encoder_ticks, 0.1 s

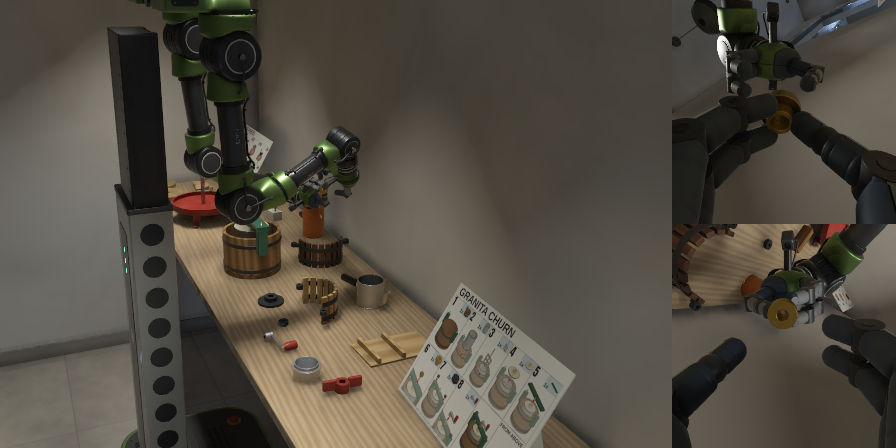R joints -9 -4 121 19 -93 -96, 447 -6 1136, 0 86 -51, -50 44 75, 51, tips 0 -35 145, 12 33 146, -12 34 147. L joints 14 -1 74 82 -83 -134, 452 78 1086, 0 -90 44, 50 -38 -78, 7, tips 0 13 145, 12 -13 146, -12 -11 146. Torso joints 816. Base. Camera -386 -1893 1753, 39 86 -34, 91 -41 2
1943,2001,3424,2261,991,960,51,0,-35,145,12,33,146,-12,34,147,2210,2037,2884,2986,1107,523,7,0,13,145,12,-13,146,-12,-11,146,816,0,0,2048

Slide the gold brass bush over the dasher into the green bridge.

1943,2002,3423,2262,991,961,51,0,-34,145,12,33,147,-12,33,147,2195,2033,2865,3033,1111,514,0,0,8,143,12,-8,145,-12,-7,145,816,0,0,2048
